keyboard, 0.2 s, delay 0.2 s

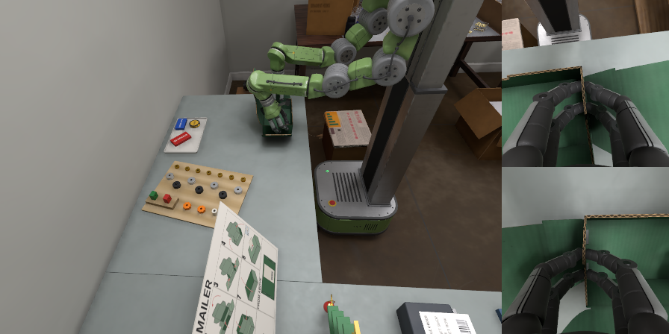R 73 801 1189, -1 100 1, -7 1 -100, 0, tips 19 -9 147, 18 6 143, -18 7 145, -18 -7 145. L 83 805 976, 41 91 -10, -23 0 -97, 0, tips 19 2 146, 18 -10 146, -18 -6 145, -18 6 145. Base. Camera 852, -6 73 68, 100 8 0

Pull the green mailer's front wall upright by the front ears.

R> thumb 0 6 -4 L> index 0 -1 1
